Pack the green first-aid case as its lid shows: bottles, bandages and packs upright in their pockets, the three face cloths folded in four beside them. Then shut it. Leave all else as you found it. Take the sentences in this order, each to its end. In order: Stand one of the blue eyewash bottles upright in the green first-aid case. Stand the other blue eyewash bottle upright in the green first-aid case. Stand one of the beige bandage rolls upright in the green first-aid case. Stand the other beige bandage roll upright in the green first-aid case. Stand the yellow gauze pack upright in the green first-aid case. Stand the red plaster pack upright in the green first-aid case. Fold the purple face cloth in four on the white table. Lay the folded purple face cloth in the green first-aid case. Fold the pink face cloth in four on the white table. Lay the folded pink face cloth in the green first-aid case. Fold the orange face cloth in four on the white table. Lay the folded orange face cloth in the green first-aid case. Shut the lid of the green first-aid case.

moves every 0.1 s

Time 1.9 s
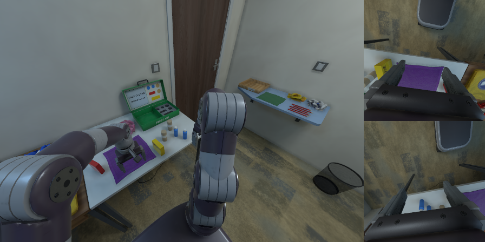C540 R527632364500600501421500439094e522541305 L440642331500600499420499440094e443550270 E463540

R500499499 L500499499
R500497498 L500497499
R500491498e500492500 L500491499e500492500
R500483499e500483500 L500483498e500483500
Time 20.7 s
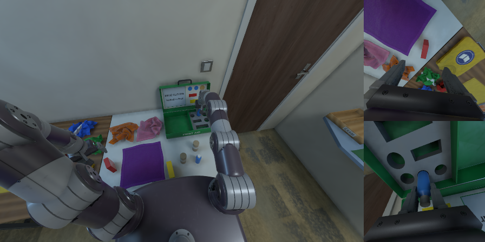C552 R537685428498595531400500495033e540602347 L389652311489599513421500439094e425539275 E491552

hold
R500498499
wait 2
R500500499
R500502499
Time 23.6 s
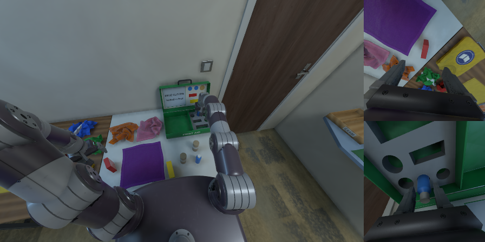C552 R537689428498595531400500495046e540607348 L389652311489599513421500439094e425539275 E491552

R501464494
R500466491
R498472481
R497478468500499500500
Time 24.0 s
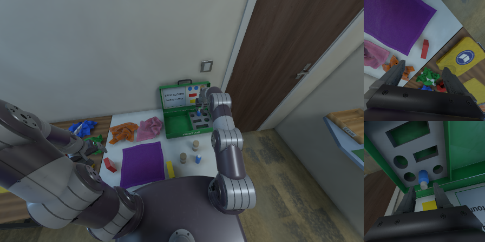C552 R536677422498595531400500495046e540590345 L389652311489599513421500439094e425539275 E491552

R495487457500498500500
R494495450499498500500
R494498448499498500500
R494499449499498500500
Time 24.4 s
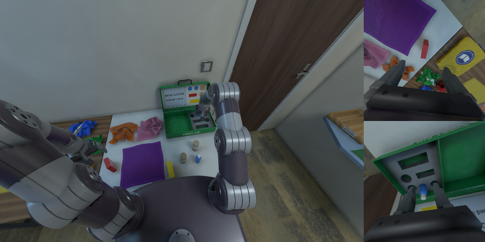C552 R534674402497595532400500492046e538571337 L389652311489599513421500439094e425539275 E491552

R493499448
R493499448499498500500
R494499448
R493500448499498500500e495480485 Le500501500
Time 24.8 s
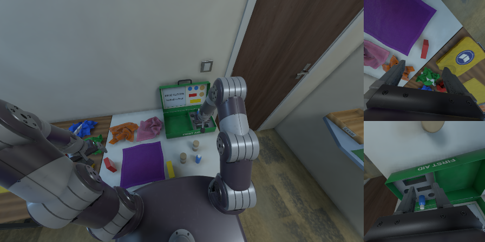C552 R531674380497595532401500489046e537561328 L389652311489599513421500439094e425539275 E491552

R493500448e495483484
R493499449499498500500e495487480
R493499448e494489478 Le499500501
R493499449499499500500 L500499499
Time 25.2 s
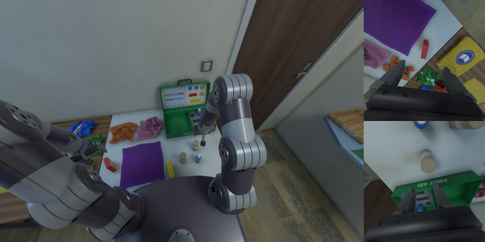C552 R528673358496595532401500487046e534554319 L388652311489599513421500439094e426539275 E491552

R494500449499498500500
R495503450
R498506456
R501509462499499500500e496506492 Le500499500
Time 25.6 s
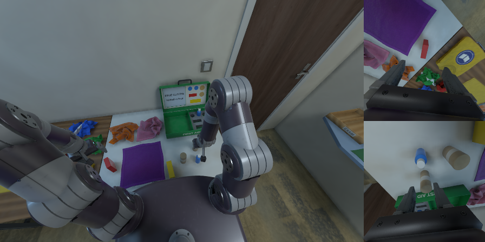C552 R526676338496595531401501485046e531552313 L388652311489599513421500439094e425539276 E491552

R503512466e496510495
R504512472e497511500 Le501500499
R503507484500500501500
hold
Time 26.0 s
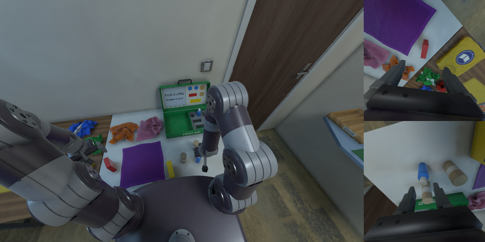C552 R528679329495595531401500485046e530556313 L388652311489599513421500439094e425539276 E491552

hold
hold
hold
R500510499
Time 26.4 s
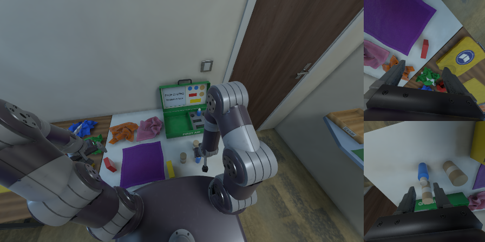C552 R527680329495595531401500485046e530556313 L388652311489599513421500439094e425539276 E491552

R500521498
R499523500
R500522500
R500521499
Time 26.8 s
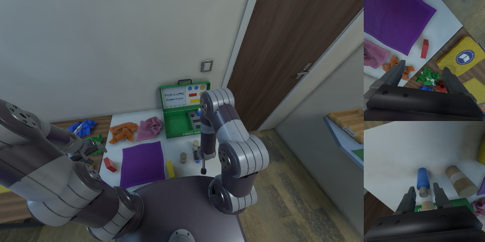C552 R527690328495595530401500485046e527566320 L388652311489599513421500439094e425539275 E491552

R501518498
R501510499
R501503499
hold
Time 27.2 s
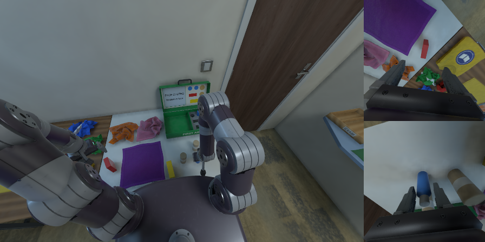C552 R527694328495595531401500485046e526572323 L388652311489599513421500439094e425539275 E491552

hold
R501499499500500500497
hold
R500499500500500500497
